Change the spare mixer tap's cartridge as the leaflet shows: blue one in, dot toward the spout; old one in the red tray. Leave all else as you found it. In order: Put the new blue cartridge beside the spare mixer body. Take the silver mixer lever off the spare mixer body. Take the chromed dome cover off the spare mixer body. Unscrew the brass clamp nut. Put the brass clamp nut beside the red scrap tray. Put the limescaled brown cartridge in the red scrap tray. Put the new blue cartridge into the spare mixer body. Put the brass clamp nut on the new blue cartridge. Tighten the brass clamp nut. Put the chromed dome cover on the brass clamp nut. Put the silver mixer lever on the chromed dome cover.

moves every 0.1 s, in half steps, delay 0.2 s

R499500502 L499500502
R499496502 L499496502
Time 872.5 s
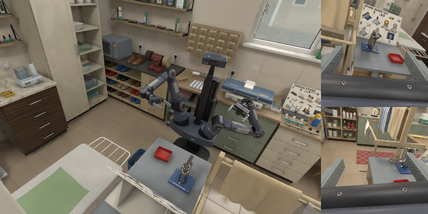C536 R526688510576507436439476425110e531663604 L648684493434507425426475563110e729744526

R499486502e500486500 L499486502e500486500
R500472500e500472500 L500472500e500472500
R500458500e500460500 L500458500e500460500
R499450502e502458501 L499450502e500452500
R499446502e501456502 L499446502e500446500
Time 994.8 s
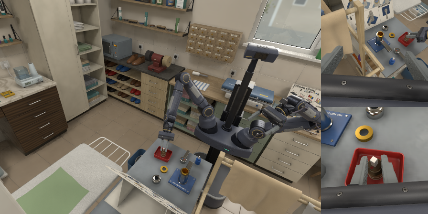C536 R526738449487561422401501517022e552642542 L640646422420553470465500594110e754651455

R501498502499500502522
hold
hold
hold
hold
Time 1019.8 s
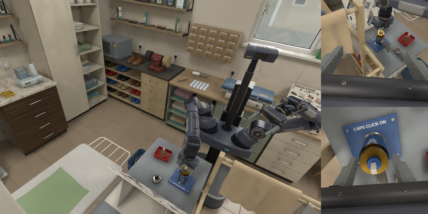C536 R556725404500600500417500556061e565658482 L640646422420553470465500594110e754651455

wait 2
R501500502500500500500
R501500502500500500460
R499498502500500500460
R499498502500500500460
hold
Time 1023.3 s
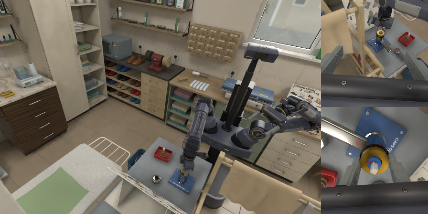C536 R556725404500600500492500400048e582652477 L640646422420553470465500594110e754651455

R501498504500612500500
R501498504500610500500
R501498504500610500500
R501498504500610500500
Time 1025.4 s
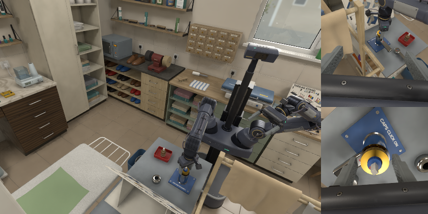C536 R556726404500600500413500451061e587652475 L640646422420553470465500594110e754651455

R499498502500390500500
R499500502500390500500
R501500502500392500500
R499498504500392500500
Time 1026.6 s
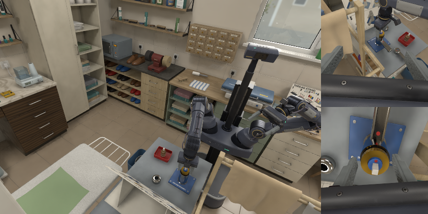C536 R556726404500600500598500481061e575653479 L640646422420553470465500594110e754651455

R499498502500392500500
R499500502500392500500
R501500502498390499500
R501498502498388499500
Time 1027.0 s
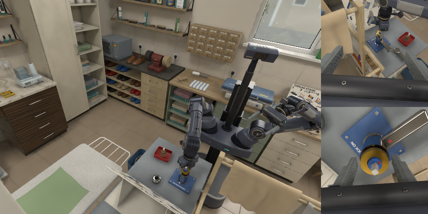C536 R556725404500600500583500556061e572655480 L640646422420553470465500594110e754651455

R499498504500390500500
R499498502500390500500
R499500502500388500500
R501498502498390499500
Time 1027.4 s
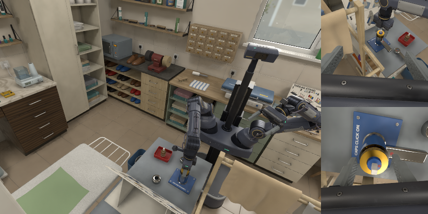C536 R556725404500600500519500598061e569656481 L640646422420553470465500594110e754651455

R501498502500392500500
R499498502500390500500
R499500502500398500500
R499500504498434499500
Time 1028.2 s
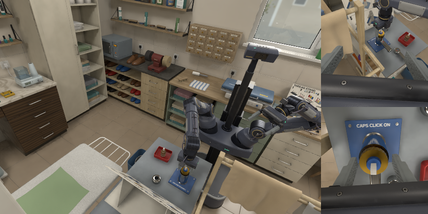C536 R556725404500600500411500546061e564659482 L640646422420553470465500594110e754651455

R499498502500500500460
R499498502500500500460
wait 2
R499498504500502500460
R499498504500508500490
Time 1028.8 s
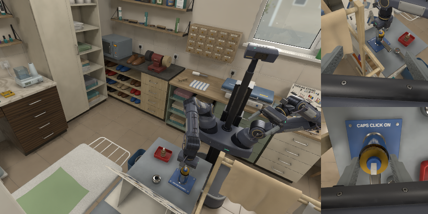C536 R556725404501600500411501546049e564659482 L640646422420553470465500594110e754651455

R499498504500544500490
R499498504500584500490
R499498504502604501500e507498496
R499498504502610501500
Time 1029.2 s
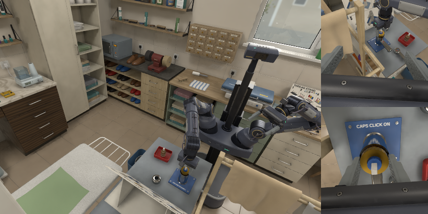C536 R556725404501600500417501556048e564659482 L640646422420553470465500594110e754651455

R499498504500612500500
R499498504502610501500
R499498504502610501500
R499498504502610501500
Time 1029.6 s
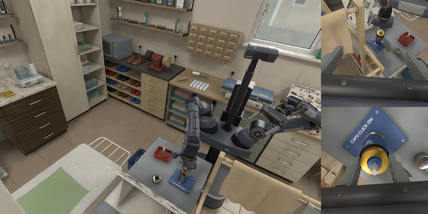C536 R557726404500600499479501598048e566657482 L640646422420553470465500594110e754651455

R499498504502610501500
R498498506502610501500
R498498506502612501500
R498498506502612499500
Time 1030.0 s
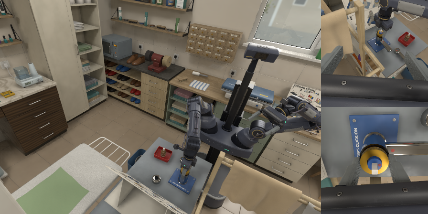C536 R557726404500600499554501584048e570655481 L640646422420553470465500594110e754651455

R498498506502612499500
R498498506501612498500
R500498506501610498500
R500498506501610498500
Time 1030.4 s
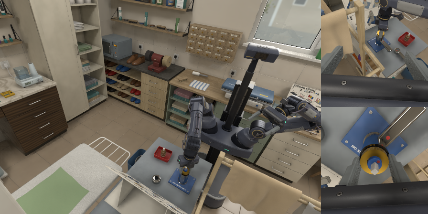C536 R556726404500600499595500531048e573654480 L640646422420553470465500594110e754651455

R500498506501610498500
R500498506501610498500
R500498506501610498500
R501498504501608498500
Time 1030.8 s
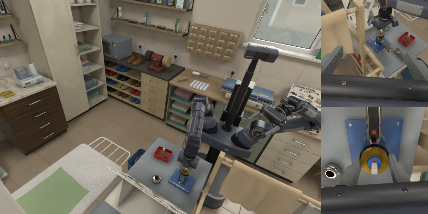C536 R556726404499600499584500446048e577652479 L640646422420553470465500594110e754651455

R501498504501610498500
R501498504499608498500
R501498504498608499500
R501498504500608500500
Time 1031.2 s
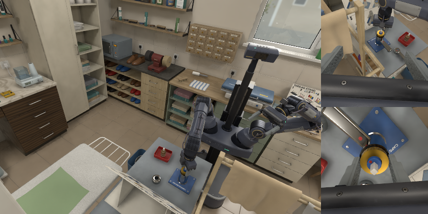C536 R556726404500600500521500402048e581652477 L640646422420553470465500594110e754651455

R501498504500610500500
R501498504500612500500
R501498504500610500500
R501498504500612500500
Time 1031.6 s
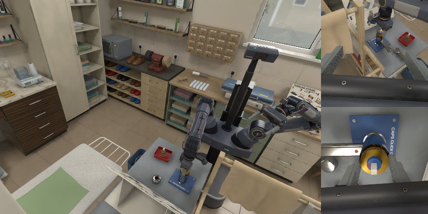C536 R556726404500600500447500415048e585652476 L640646422420553470465500594110e754651455

R501498502500608500500
R501498502500604500500
R499498502500568500500
hold
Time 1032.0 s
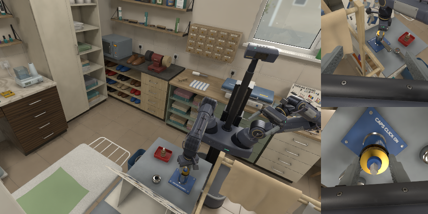C536 R556726404500600500402500478048e589652474 L640646422420553470465500594110e754651455

R499498504500504500500
hold
hold
R499498502500500500513
hold
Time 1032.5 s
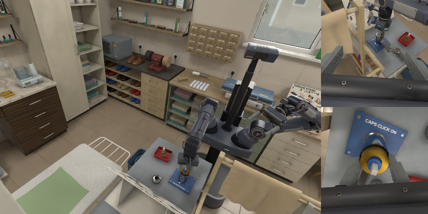C536 R556726404500600500400500508048e590652474 L640646422420553470465500594110e754651455

hold
hold
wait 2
R501500504500492500500
R501500504500456500500
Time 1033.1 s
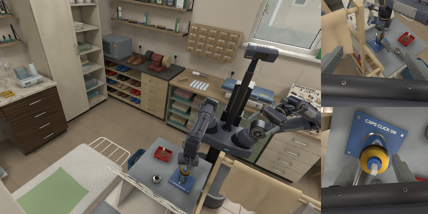C536 R556726404500600500400500508061e590652473 L640646422420553470465500594110e754651455

R499498502500416500500
R499498502500396500500
R499498502500390500500
R499498504500390500500
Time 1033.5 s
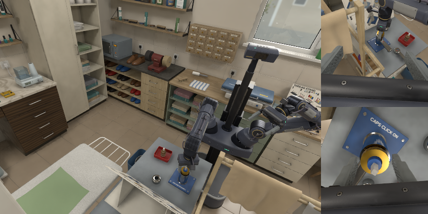C536 R556726404500600500402500479061e589652474 L640646422420553470465500594110e754651455

R499498504500388500500
R501498502498392499500
R499500502500390500500
R499498502500390500500
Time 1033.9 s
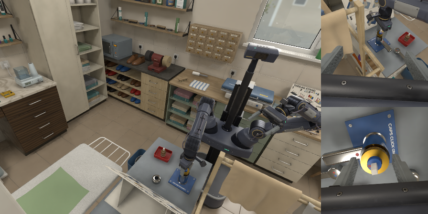C536 R556726404500600500438500422061e585651476 L640646422420553470465500594110e754651455

R499498502500392500500
R499498502500390500500
R501500504500392500500
R501498502500390500500
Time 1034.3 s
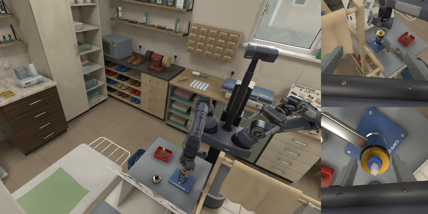C536 R556726404500600500522500402061e581652477 L640646422420553470465500594110e754651455

R499498502500388500500
R499498502500390500500
R499500502500390500500
R499498504500390500500
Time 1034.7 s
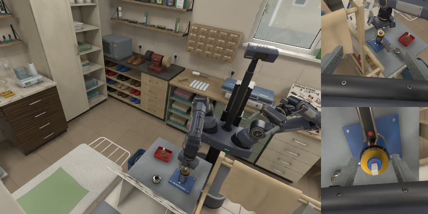C536 R556726404500600500578500437061e577652479 L640646422420553470465500594110e754651455

R499500502500390500500
R499498502500390500500
R501500502500388500500
R501498504500388500500
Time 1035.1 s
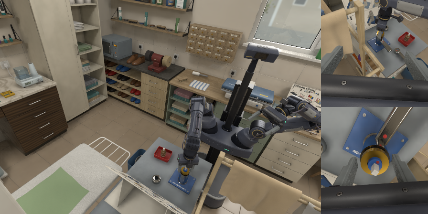C536 R556726404500600500598500520061e573654480 L640646422420553470465500594110e754651455

R501498502500390500500
R499498502500392500500
R499500502500390500500
R499498502500392500500
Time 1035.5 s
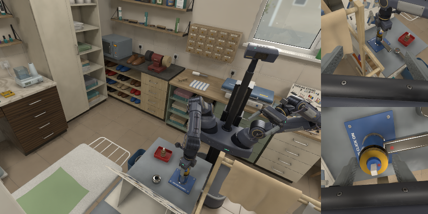C536 R556726404500600500554500584061e570655481 L640646422420553470465500594110e754651455

R499498502498392499500
R501498502498388499500
R499500504500388500500
R499498502500392500500
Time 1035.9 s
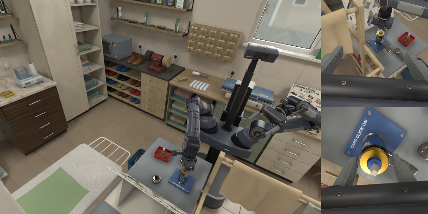C536 R556726404500600500480500598061e567657481 L640646422420553470465500594110e754651455

R499498502500396500500
R501498502500432500500
R501500502
hold
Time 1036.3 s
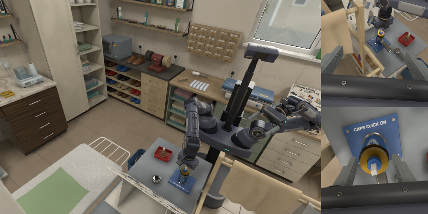C536 R556726404500600500417500556061e564659482 L640646422420553470465500594110e754651455

R499500502498500499500
hold
hold
R499498502500500500460
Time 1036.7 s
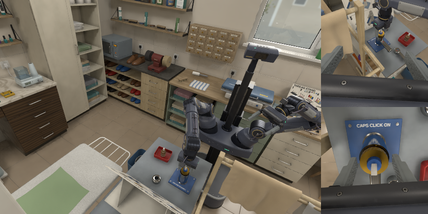C536 R556726404500600500411500546061e564659482 L640646422420553470465500594110e754651455

R499498502500500500460
R501498502500500500460
hold
hold
R499498504500500500460
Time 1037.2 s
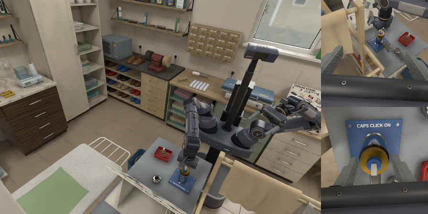C536 R556726404500600500411500546053e564659482 L640646422420553470465500594110e754651455

R499498504500508500490
R499498504500544500490
R499498504500584500490
R499498504500606500500
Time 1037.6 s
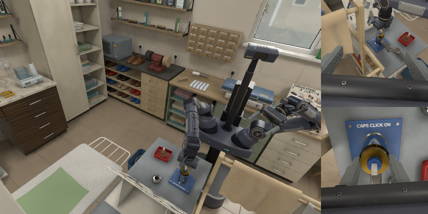C536 R556726404500600500414500550048e564659482 L640646422420553470465500594110e754651455

R499498504500612500500e509496497
R499498504500610500500
R499498504500610500500
R499498504500612500500
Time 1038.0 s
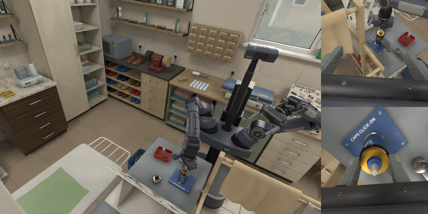C536 R557726404500600500469500595048e566657482 L640646422420553470465500594110e754651455

R499498504500614500500
R499498504500612500500
R499498504500612500500
R498498506500612500500
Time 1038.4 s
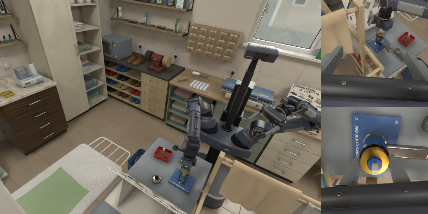C536 R557726404500600500545500589048e569656481 L640646422420553470465500594110e754651455

R498498506500610500500
R498498506500610500500
R498498506501612498500
R500498506501610498500
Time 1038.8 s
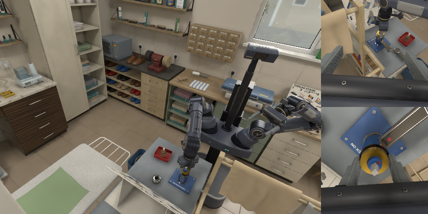C536 R556726404500600499595500531048e572654480 L640646422420553470465500594110e754651455

R500498506502610499500
R500498506501612498500
R500498506501612498500
R500498506501612498500
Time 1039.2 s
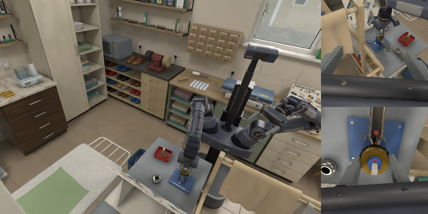C536 R556726404500600500590500456048e576653479 L640646422420553470465500594110e754651455

R501498504501610498500
R501498504501614498500
R501498504500612500500
R501498504500610500500
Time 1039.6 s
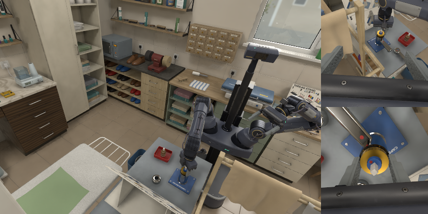C536 R556726404500600500531500405048e580652478 L640646422420553470465500594110e754651455

R501498504500612500500
R501498504500610500500
R501498504500612500500
R501498504500612500500
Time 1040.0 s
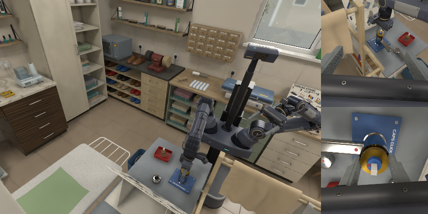C536 R556726404500600500456500410048e584652476 L640646422420553470465500594110e754651455

R501498504500612500500
R501498502500612500500
R501498502500606500500
R499500502500572500460
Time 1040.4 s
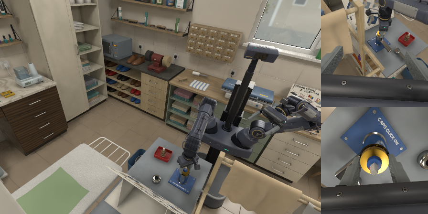C536 R556726404500600500406500467048e588652475 L640646422420553470465500594110e754651455

R499500502500532500490
R499500502500510500490
R499500502500506500490
hold
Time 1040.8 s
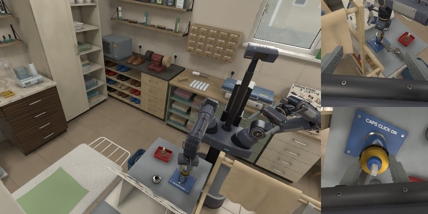C536 R556726404500600500400500506048e590652473 L640646422420553470465500594110e754651455

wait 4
R499500502498504499532
hold
hold
R501496504
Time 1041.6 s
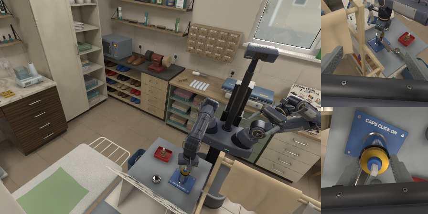C536 R556726404500600500400500506055e590653473 L640646422420553470465500594110e754651455

R501486504
R499468502
R499450502
R497436503
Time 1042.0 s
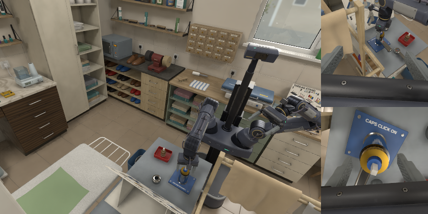C536 R556726404501600500400501507080e590652474 L640646422420553470465500594110e754651455

R477438506498500501500
R443448508492500500500
R413470511485500495500
R398486511475496494500
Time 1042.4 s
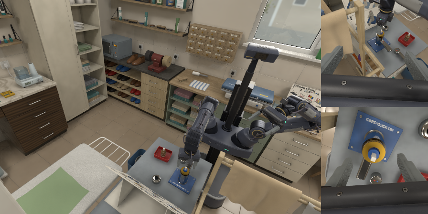C536 R556715404500600499400500508080e589650475 L640646422420553470465500594110e754651455

R401504510466494494500
R410520506459492496500
R427534501455490497500
R438542498452490498500
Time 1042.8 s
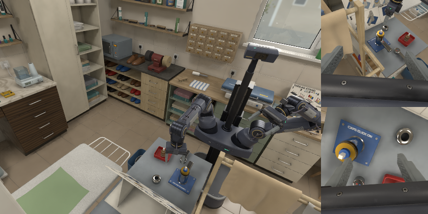C536 R536711406504598483400504505080e578649481 L640646422420553471465500594110e754651455

R449548497452490498500
R459552496452490500500
R468556497452488500500
R476558497454490501500
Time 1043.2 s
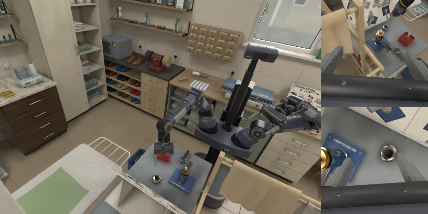C536 R522719406508588453400506496080e567647491 L640646422420553470465500594110e754651455

R480554496458492502500
R488544498466494502500
R494528498477496501500
hold
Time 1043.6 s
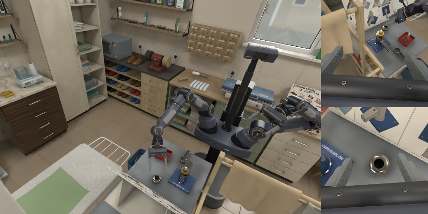C536 R516731405511569428401503487080e553653501 L640646422420553471465500594110e754651455

R502502501
hold
hold
hold
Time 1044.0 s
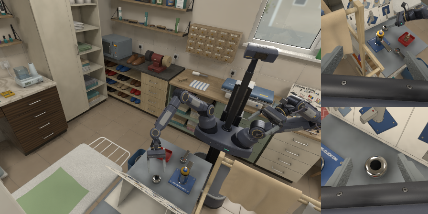C536 R515735404512561422401500485080e548657504 L640646422420553470465500594110e754651455

hold
R502498501
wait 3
R503516497
R502534492
R502550488
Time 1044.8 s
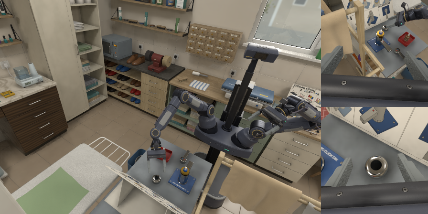C536 R515735404512561422401501486080e548657504 L640646422420553470465500594110e754651455

R502550486498500501500
R503546489
R502536492
R501520496
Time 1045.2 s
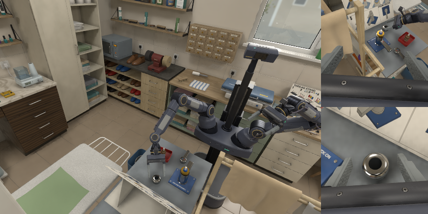C536 R516742402512562422401501485080e545663501 L640646422420553470465500594110e754651455

R501506498
hold
hold
hold
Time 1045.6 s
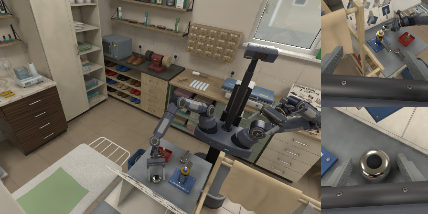C536 R516749400511561422401500486080e543667500 L640646422420553470465500594110e754651455

hold
R501498502500500500460
R501498502500500500460
R501498502500500500460
hold
R501498502500500500460
R500498500500500500460
